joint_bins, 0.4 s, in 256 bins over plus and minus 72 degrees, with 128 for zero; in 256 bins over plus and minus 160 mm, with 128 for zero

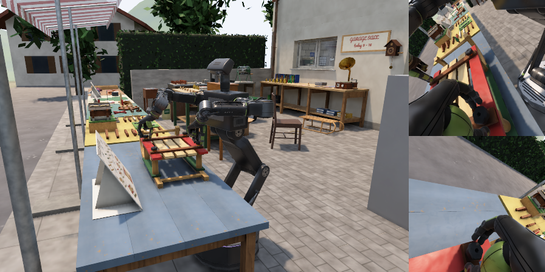R joints 100 4 -99 66 69 -106 117, 583 -54 179, 1 -1 -100, 51 -86 1, 40, tips 15 19 124, 24 74 125, 6 74 125, -10 40 62, -21 40 57. L joints 107 64 -103 99 132 -75 -68, 420 252 183, -1 -1 -100, 12 99 -1, 40, tips 15 -19 124, 24 -75 126, 6 -74 125, -10 -40 63, -22 -39 57. Torso joints 412. Base. Camera 1257 1432 592, -58 -78 -25, -80 60 0

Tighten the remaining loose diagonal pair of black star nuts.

129 153 129 162 118 166 76 105 128 128 128 128 128 128 128 128 128 128 128 129 128 128 128 137 145 123 157 88 158 211 106 128 128 128 128 128 128 128 128 128 128 128 130 128 128 129 128 128 128 128
